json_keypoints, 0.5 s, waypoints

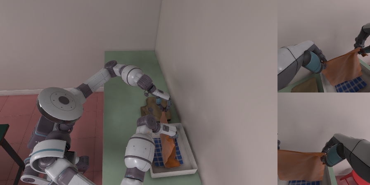R 782 -92 378, 27 26 -93, 92 -36 16, 0, tips 23 51 151, 30 72 154, 6 69 153. L 783 97 403, 14 -24 -96, -99 6 -16, 0, tips 22 -53 151, 30 -72 155, 6 -69 153. Base. Camera 446 -729 1371, 13 72 -69, 99 -12 6
{"right": {"points": [749.8, -123.5, 489.3, 773.0, -88.5, 376.4, 791.3, -95.7, 379.7], "thumb": [23.1, 51.5, 150.8], "index": [29.8, 72.1, 154.4], "middle": [5.8, 69.2, 153.0]}, "left": {"points": [766.1, 126.4, 518.1, 773.6, 97.7, 401.4, 793.3, 96.6, 404.7], "thumb": [21.5, -52.7, 150.9], "index": [30.3, -72.3, 155.0], "middle": [6.3, -69.2, 153.5]}, "base": [0.0, 0.0, 0.000]}

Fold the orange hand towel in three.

{"right": {"points": [722.6, -123.9, 460.2, 742.6, -89.1, 346.6, 761.5, -96.6, 349.5], "thumb": [24.3, 66.4, 144.4], "index": [29.0, 57.3, 148.7], "middle": [6.1, 64.1, 150.7]}, "left": {"points": [738.1, 125.9, 489.4, 742.4, 96.9, 372.6, 762.1, 95.6, 375.3], "thumb": [24.4, -69.9, 144.0], "index": [29.3, -56.5, 148.5], "middle": [6.3, -63.9, 151.1]}, "base": [-1.0, 0.3, 0.000]}
